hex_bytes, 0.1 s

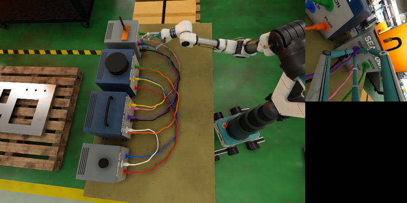R -177 957 742, -93 38 5, -14 -45 88, 21, tips 0 -18 198, 14 8 197, -17 5 199. Base. Camera 1089, -11 94 32, 99 12 0

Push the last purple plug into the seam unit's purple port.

88375676F88E8017C1D208008008008008008007EB81B8088018047FE
